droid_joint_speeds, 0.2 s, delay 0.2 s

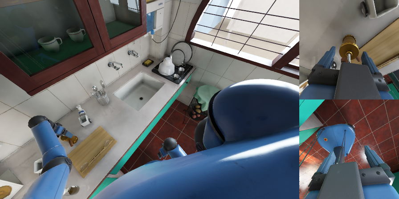R joints -3 -42 124 0 -83 3, 174 -211 852, 0 0 -100, 0 -100 0, 94. L joints 17 35 59 0 -94 -50, 611 380 933, 0 0 -100, -53 -85 0, 84. Torso joints 786. Base. Camera 95 -36 1703, 52 -29 -80, -48 -88 0

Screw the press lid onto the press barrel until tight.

[0.00, 0.00, 0.00, 0.00, 0.00, 0.00, 0.00, 0.00, 0.00, 0.00, 0.00, 0.00, 2.26, 0.11, 0.000, 0.000, 0.000, 0.00]
